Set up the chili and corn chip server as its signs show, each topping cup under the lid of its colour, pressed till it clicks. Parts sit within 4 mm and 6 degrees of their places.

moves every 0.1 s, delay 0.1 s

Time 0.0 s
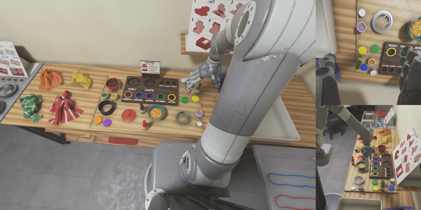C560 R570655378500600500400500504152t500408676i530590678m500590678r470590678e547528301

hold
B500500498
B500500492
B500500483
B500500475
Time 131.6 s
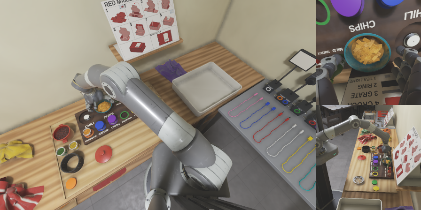C560 R399702371496599512404500472129t500422676i530573678m500575678r470574678e472579319

R488497462t500503500
R486500456502500500500t500499500i500501500m500499500
R485501452t500503501i500498500m500497500r500497501
R485501450501500501500t500501500i500501500m500500499r500499500
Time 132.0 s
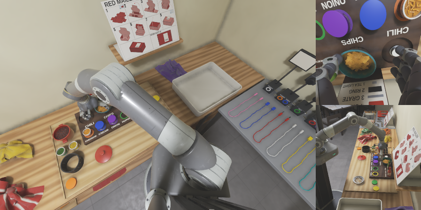C560 R393701354496599514404500472124t500424676i530572678m500572678r470572678e467574308

R485500451502500501500t500505500i500498500m500498500r500497500
R485501450t500501500i500500499m500501500r500501500
R485502450501499500500
R484501451502499500500i500501500
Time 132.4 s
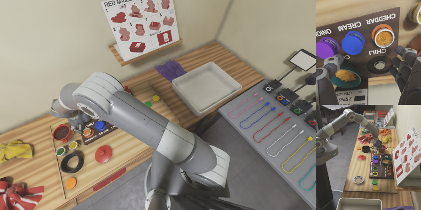C560 R386702331495599517404500472121t500427676i530571678m500571678r470570678e462571295

R485500451502500501500
R485501450
R485501450501500500500
R485501450502500500500
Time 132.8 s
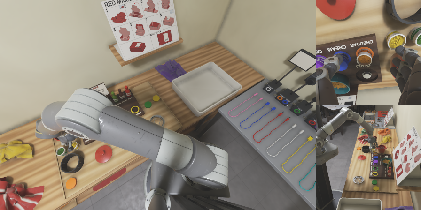C560 R379702309494598519404500472122t500426676i530572678m500571678r470572678e458572282

R484501450502500501500
R485501453502500501500
R487502457
R489503463
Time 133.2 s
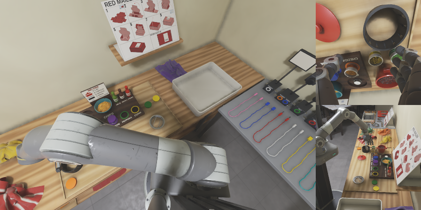C560 R372703288494597522404500472122t500426676i530572678m500571678r470572678e454575269

R491505471501500500500
R494507480
R497508489
R499506496500499501500
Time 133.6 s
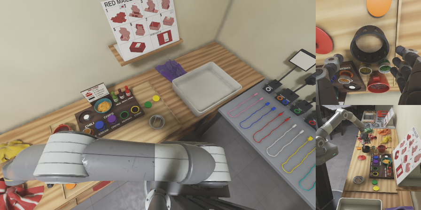C560 R369705276494597523404501472122t500426676i530572678m500571678r470572678e452580263

hold
hold
hold
R500504501
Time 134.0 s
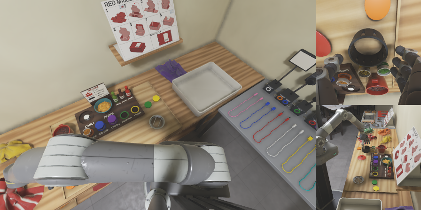C560 R368707275493597523404500471122t500426676i530572678m500571678r470572678e452580263

R499508501
R500511501
R500513500
R500513500
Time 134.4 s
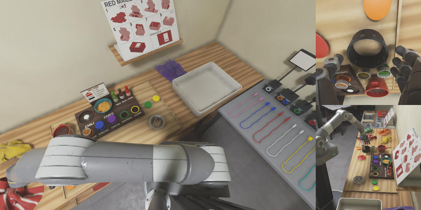C560 R368710276493597523404500471122t500426676i530572678m500571678r470572678e451583263

R501511500t500505500i500496500m500495500r500496500
R501508500t500506500i500495500
R500505500m500495500r500496500
Ri500495500m500495500r500495500
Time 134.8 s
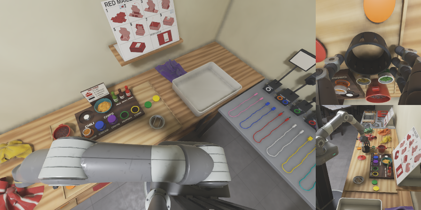C560 R368715276493597523404500471114t500430676i530568678m500567678r470568678e450586262

Ri500495500m500495500
Rt500502500i500495500m500494500r500495500
Rt500503500i500495500m500494500r500495500
R500500500t500504500i500495500m500494500r500495500
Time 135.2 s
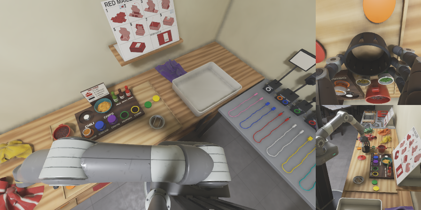C560 R368715276493597523404500471107t500432676i530563678m500562678r470564678e450586262

Rt500499500i500495500m500500501r500495500
Ri500495500r500495500
Ri500495500r500495500
Ri500495500m500501500r500495500
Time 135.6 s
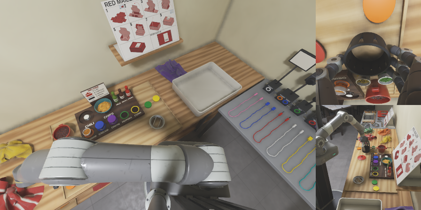C560 R368715276493597523404500471108t500431676i530557678m500562679r470558678e450586262

Ri500495500r500495500
Ri500495500r500495500
Ri500495500r500499500
Rt500507500i500499500
Rt500511500i500499500m500498500r500498500
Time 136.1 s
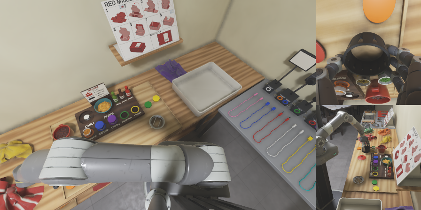C560 R368715276493597523404500471108t500431676i530553678m500563678r470554678e450586262

Rt500515500i500497500m500496500r500496500
Rt500514500i500494500m500495500r500494500
R500499500t500514500i500491500m500494500r500491500
R500493500500501500500
R500486501
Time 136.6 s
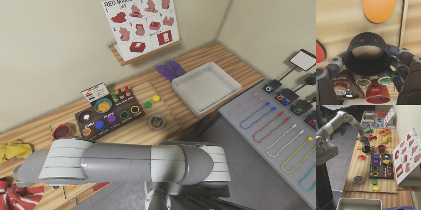C560 R368715276493597523404500472104t500434676i530554678m500561678r470554678e450585262

R500477502500501500500
R501470505500502500500
R501465511500503500500
R500464519500503500500
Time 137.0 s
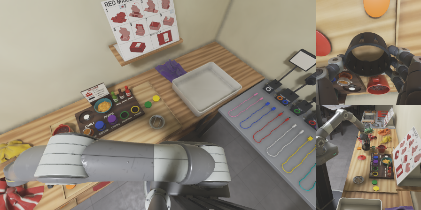C560 R368702278493597523403499474104t500434676i530553678m500561678r470554678e453577264

R500468529500503499500
R500474538500503499500
R499483544500504500500
R499490547500504500500
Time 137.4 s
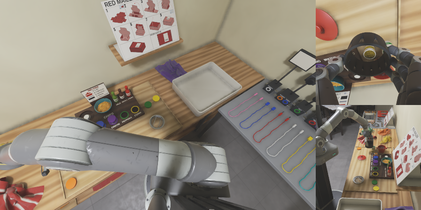C560 R368691294495597523402500479104t500434676i530553678m500561678r470554678e456573272

R500497549500504500500
R499501550500504500500
R500503550501504500500
R500503549501504500500
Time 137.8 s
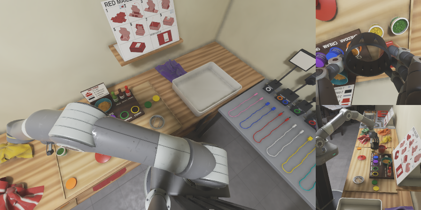C560 R368691317497597524401500486104t500434676i530553678m500561678r470554678e456577282

R500502549500503500500
R500503549500503501500
R499504549500504501500
R499506547500504500500
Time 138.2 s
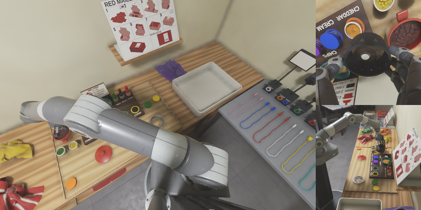C560 R368693339498597524400500491104t500434676i530553678m500561678r470554678e455586293

R499511541501503500500
R500517533501503501500
R500520522
R500521513500501501500
